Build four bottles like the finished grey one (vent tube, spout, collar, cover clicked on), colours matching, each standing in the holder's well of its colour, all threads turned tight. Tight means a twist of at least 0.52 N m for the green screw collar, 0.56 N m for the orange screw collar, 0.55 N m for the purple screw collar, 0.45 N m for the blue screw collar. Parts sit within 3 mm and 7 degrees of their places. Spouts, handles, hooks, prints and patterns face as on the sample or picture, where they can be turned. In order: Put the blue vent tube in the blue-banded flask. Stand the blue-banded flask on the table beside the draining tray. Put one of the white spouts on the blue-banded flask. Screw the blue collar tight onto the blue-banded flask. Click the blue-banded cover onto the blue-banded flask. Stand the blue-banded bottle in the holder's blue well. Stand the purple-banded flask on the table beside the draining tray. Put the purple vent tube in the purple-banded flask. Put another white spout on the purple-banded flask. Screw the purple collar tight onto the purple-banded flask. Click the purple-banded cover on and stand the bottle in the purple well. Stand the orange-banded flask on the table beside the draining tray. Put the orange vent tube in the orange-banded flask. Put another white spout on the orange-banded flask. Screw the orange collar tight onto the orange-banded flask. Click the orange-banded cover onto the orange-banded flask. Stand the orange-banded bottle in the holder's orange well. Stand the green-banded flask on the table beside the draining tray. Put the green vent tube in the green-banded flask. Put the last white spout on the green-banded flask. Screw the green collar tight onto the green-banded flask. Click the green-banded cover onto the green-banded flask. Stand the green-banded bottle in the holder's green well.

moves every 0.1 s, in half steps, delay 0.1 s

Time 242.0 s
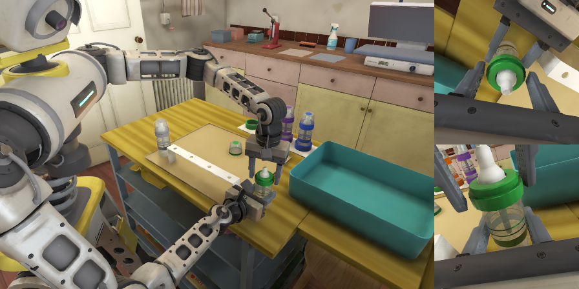C532 R536637406567519572573500432051e458613308 L533625403500600500406500534064e486555455

L502500499499390498500
L500502500499388498500
L500500500500388500500
L500500500500390500500
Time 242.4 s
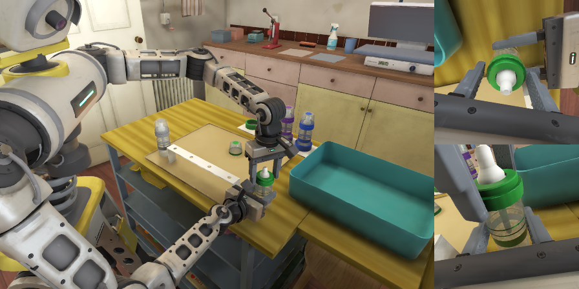C532 R536637406567519572573500432051e458613308 L533625403500600500411500455064e486554455

L502500499500390500500
L500500500500390500500
L500500500500388500500
L500500500500388500500
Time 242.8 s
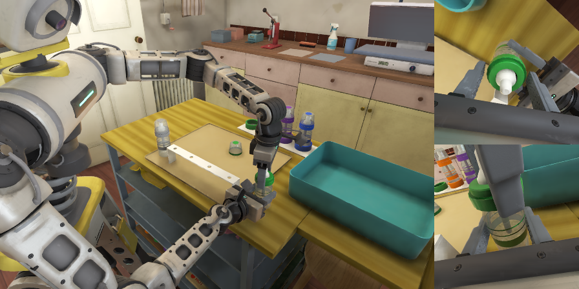C532 R536637406567519572573500432051e458613308 L533625403500600500472500404064e486555455

L500500500500390500500e502494499
L501502502500390500500
L502500499500390500500
L500500500500388500500
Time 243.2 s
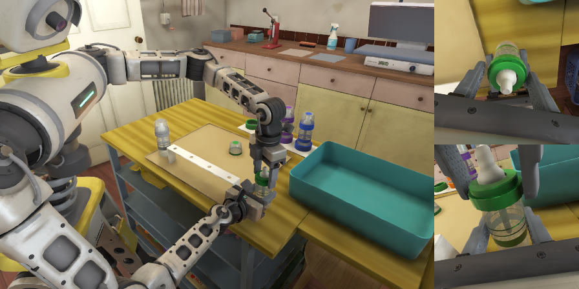C532 R536637406567519572573500432051e459613308 L533625403500600500551500414064e486555455

L500500500500388500500
L500500500500390500500
L500500500500390500500
L500500500500392500495
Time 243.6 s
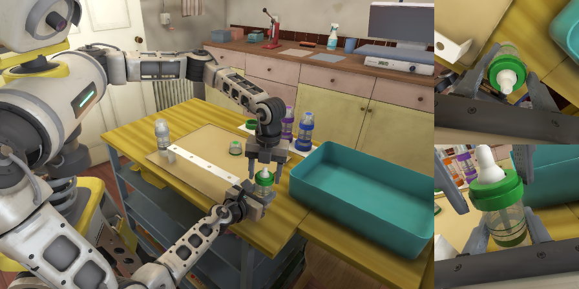C532 R536637406567519572573500432051e459613308 L533625402500600500598500478064e486555455

L501502502501408502500
L501502502501428502486
L500500500500456500500
hold
